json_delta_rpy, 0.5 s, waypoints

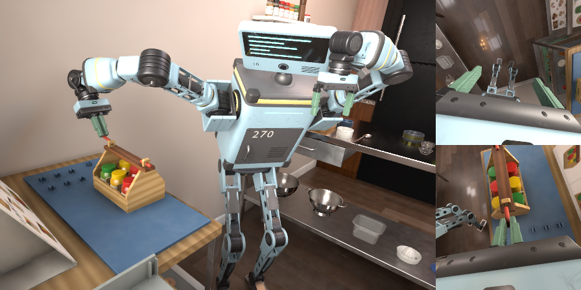R 148 -681 181, 52 34 -79, 56 -83 1, 9. L 405 29 332, 0 0 -100, 0 -100 0, 110. Base. Camera 1183 -574 529, -90 27 -35, 26 96 8

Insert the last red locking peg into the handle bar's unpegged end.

{"right": {"position": {"x": 2.3, "y": 1.5, "z": -7.4}, "rotation": {"roll": 1.7, "pitch": -1.6, "yaw": -1.0}, "grip": 0.00}, "left": {"rotation": {"roll": 0.1, "pitch": 0.0, "yaw": 0.0}}, "base": {"forward": 0.2, "left": -0.5, "turn_left": 0.0}}
